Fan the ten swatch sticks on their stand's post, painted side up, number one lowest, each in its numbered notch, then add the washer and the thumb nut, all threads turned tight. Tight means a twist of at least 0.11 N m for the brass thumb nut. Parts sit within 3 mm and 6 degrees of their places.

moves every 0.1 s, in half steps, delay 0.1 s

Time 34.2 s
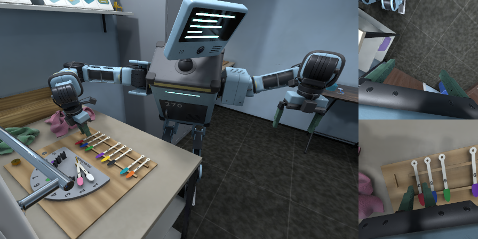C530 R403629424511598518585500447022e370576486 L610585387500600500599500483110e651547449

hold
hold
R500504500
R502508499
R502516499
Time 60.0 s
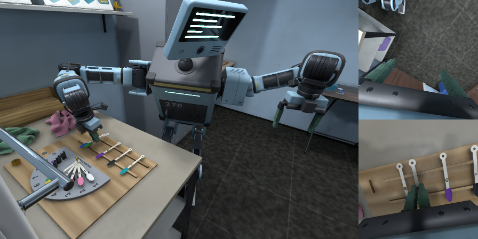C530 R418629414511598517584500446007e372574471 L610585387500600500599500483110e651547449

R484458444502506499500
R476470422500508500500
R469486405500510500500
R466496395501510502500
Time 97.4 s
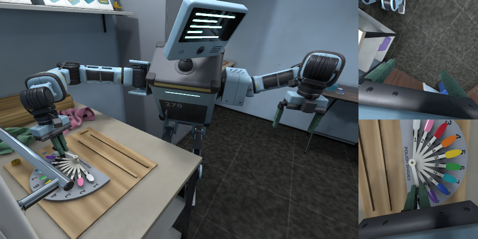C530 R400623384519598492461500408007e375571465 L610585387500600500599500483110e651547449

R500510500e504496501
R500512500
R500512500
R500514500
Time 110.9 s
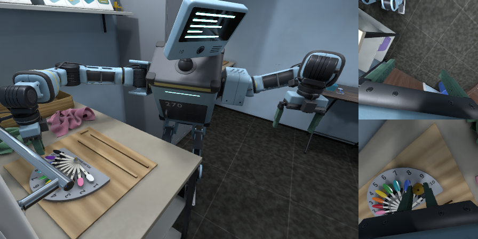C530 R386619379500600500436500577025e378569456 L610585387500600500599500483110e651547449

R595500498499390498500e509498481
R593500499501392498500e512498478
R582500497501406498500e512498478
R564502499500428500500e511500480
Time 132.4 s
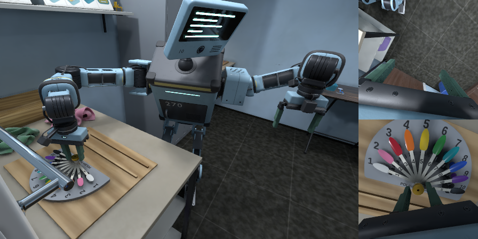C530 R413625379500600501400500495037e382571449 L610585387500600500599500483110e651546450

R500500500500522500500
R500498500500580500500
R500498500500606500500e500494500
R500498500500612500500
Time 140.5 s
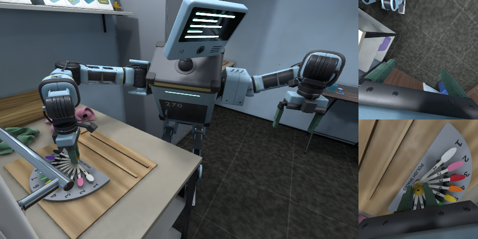C530 R414626379500600500528500404026e383566450 L610585387500600500599500483110e651546450

R500500500500522500500
R500500500500542500500
R500498500500552500500
R500498500500554500500
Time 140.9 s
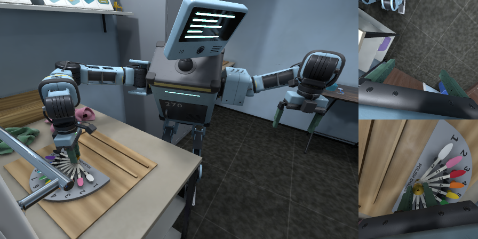C530 R414626379500600500513500401025e383566450 L610585387500600500599500483110e651546450

R500498500500556500500e502492499
R500500500500552500500
R500500500500532500504
R500500500500512500500
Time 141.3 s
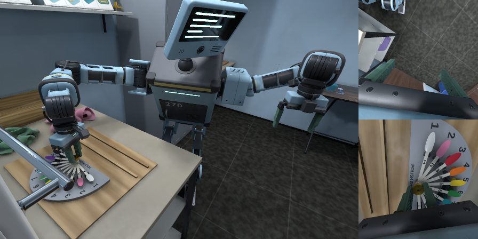C530 R414625379500600500474500403026e383566450 L610585387500600500599500483110e651546450

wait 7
R498502501
hold
hold
R500502500500530500500
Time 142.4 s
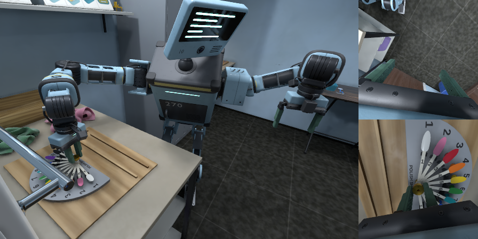C530 R414626379500600500469500405026e383566450 L610585387500600500599500483110e651546450

R500502500500554500500
R500502500500542500500
hold
R500500500
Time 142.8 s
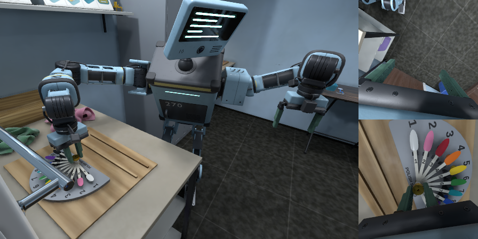C530 R413626379500600500445500416026e383566450 L610585387500600500599500483110e651546450

hold
R500500500500500500520
hold
hold
hold
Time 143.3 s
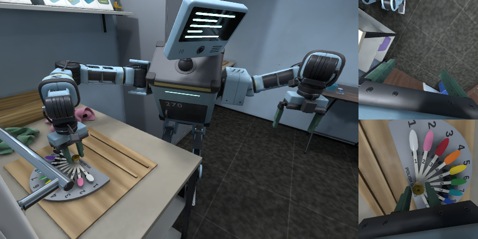C530 R413626379500600500445500416041e383566450 L610585387500600500599500483110e651546450

hold
R500496500
R500488500
R500474500e502484501
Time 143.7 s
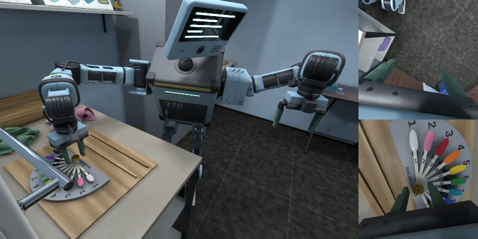C530 R413625379500600500445500416046e383566450 L610585387500600500599500483110e651546450

R501464504e503476503
R509466518e496484514
R517472537
R524476556
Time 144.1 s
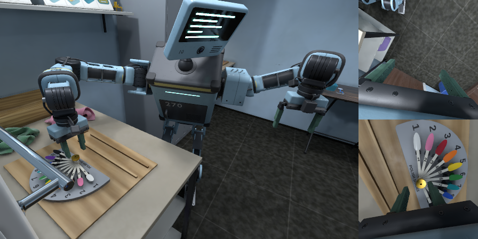C530 R415618381500600500445500416046e382562451 L610585387500600500599500483110e651546450

R533474572
R536462581
R536452581
R533452572e489484536
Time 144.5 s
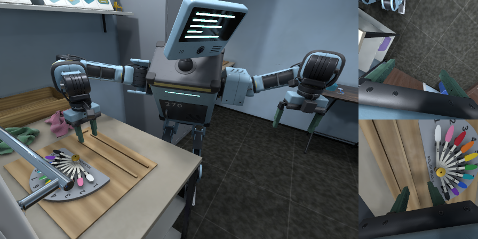C530 R421611397500600500445500416046e378562460 L610585387500600500599500483110e651546450

R527458559e494482529
R517472539
R510486520
R504496507
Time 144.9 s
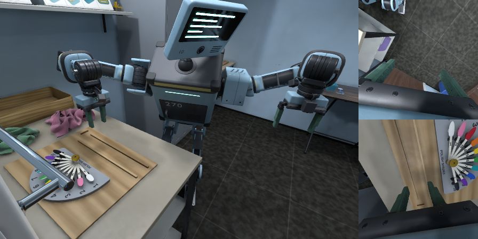C530 R426603408500600500445500416046e376559467 L610585387500600500599500483110e651546450

hold
hold
hold
hold
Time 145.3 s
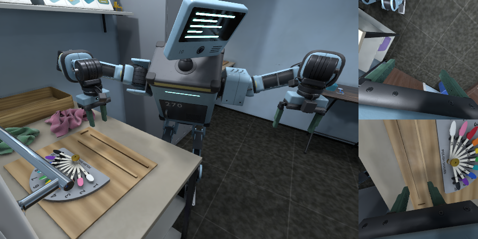C530 R427603408500600500445500416046e376559467 L610585387500600500599500483110e651546450

hold
hold
hold
hold
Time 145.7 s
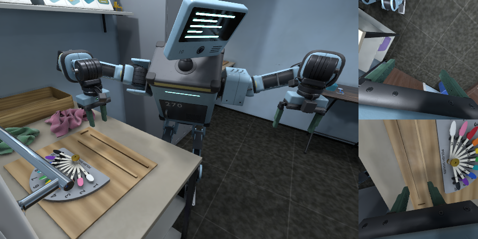C530 R427603408500600500445500416046e376559467 L610585387500600500599500483110e651546450

done
